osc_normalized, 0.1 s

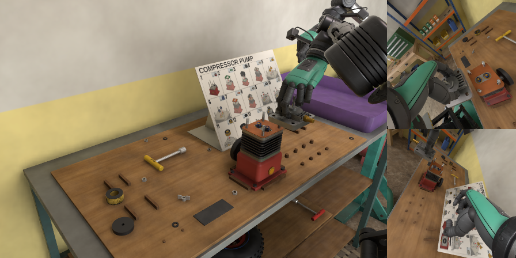R 413 -348 286, 1 0 -100, 65 76 0, 26, tips 16 18 107, 16 76 108, 6 43 74, -10 41 66, -21 39 60. L 413 -32 249, 2 1 -100, -39 -92 -2, 36, tips 15 -20 124, 24 -70 126, 6 -71 125, -10 -43 56, -22 -42 51. Base. Camera 316 754 578, 38 -80 -46, -90 -43 1

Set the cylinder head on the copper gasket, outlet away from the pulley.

[0.000, 0.000, 0.000, 0.000, 0.000, 0.000, 0.45, 0.000, 0.000, 0.000, 0.000, 0.000, 0.000, 0.000, 0.000, 0.000, 0.000, 0.000, 0.000, 0.000, 0.000, 0.000, 0.033, -0.015, -0.004, 0.000, 0.000, 0.000, 0.56, 0.000, 0.000, 0.000, 0.000, 0.000, 0.000, 0.000, 0.000, 0.000, 0.000, 0.000, 0.000, 0.000, 0.000, 0.000, 0.000, 0.000, 0.000]
